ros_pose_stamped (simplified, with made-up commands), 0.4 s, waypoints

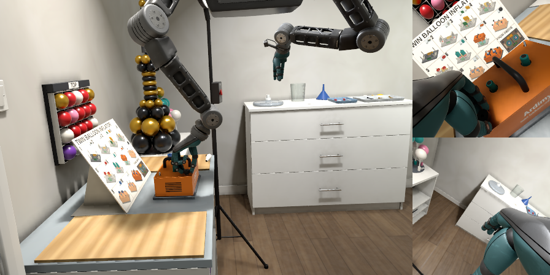R 370 -139 394, 0 0 -100, 100 -1 0, 96, tips 15 -12 123, 21 106 124, 4 106 125, -13 107 122. L -114 268 108, -1 1 -100, -9 -100 -1, 19, tips 15 -25 124, 24 -58 126, 7 -61 125, -10 -41 66. Base. Camera -1239 100 476, 97 7 -22, 6 -100 -6
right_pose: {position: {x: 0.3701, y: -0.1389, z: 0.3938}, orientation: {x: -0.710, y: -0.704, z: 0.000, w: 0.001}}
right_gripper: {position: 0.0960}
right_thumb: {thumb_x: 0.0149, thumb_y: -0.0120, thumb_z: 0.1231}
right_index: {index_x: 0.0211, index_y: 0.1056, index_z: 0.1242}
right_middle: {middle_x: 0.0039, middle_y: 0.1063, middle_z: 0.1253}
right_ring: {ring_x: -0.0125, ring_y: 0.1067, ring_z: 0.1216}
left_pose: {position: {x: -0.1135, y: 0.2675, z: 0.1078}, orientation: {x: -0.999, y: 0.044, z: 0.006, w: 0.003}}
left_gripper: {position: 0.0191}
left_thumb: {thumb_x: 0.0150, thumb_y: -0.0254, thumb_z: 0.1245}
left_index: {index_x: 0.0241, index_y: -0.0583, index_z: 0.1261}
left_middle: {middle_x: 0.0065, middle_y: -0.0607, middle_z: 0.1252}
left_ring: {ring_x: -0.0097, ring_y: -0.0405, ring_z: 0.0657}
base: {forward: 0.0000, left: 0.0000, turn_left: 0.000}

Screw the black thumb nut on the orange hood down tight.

right_pose: {position: {x: 0.3703, y: -0.1390, z: 0.3940}, orientation: {x: -0.710, y: -0.704, z: 0.000, w: 0.000}}
left_pose: {position: {x: -0.1126, y: 0.2659, z: 0.1073}, orientation: {x: -0.879, y: 0.476, z: 0.005, w: 0.001}}
left_gripper: {position: 0.0020}
left_thumb: {thumb_x: 0.0148, thumb_y: -0.0385, thumb_z: 0.1210}
left_index: {index_x: 0.0221, index_y: -0.0533, index_z: 0.1231}
left_middle: {middle_x: 0.0056, middle_y: -0.0545, middle_z: 0.1230}
left_ring: {ring_x: -0.0097, ring_y: -0.0406, ring_z: 0.0610}
base: {forward: -0.0002, left: 0.0000, turn_left: 0.000}
